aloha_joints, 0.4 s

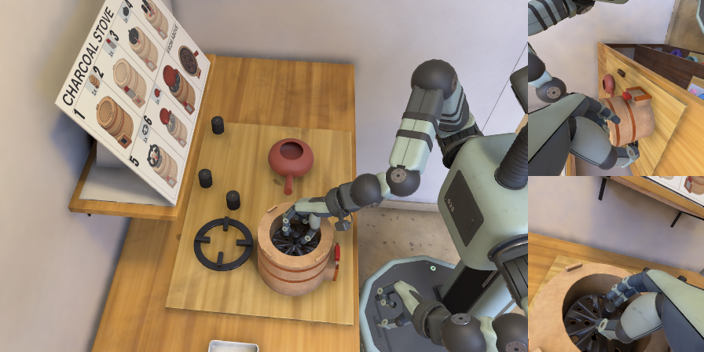R joints 152 -8 53 97 59 -12 61, 534 19 155, 36 31 -88, 72 -69 5, 28, tips 12 19 104, 20 59 105, 5 60 106, -9 34 54. L joints 152 76 69 119 59 -42 -136, 409 232 192, 60 -14 -78, 23 97 0, 25, tips 12 -14 104, 13 -65 105, 5 -37 62, -9 -34 56. Torso joints 591. Base. Camera 694 575 1128, -9 -60 -80, -99 15 0
[2.658, 1.327, 1.202, 2.077, 1.025, -0.732, -2.370, 0.31, 0.012, -0.014, 0.104, 0.013, -0.065, 0.105, 0.005, -0.037, 0.062, -0.009, -0.034, 0.056, 2.652, -0.143, 0.926, 1.690, 1.031, -0.217, 1.059, 0.35, 0.012, 0.019, 0.104, 0.020, 0.059, 0.105, 0.005, 0.060, 0.106, -0.009, 0.034, 0.054, 0.591, 0.000, 0.000, 0.000]

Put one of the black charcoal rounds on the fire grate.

[2.659, 1.328, 1.202, 2.078, 1.026, -0.732, -2.369, 0.30, 0.012, -0.014, 0.104, 0.013, -0.066, 0.105, 0.005, -0.037, 0.062, -0.009, -0.034, 0.055, 2.671, -0.141, 0.928, 1.667, 1.035, -0.246, 1.035, 0.35, 0.012, 0.019, 0.105, 0.020, 0.059, 0.105, 0.006, 0.060, 0.106, -0.009, 0.034, 0.055, 0.591, 0.000, 0.000, 0.000]
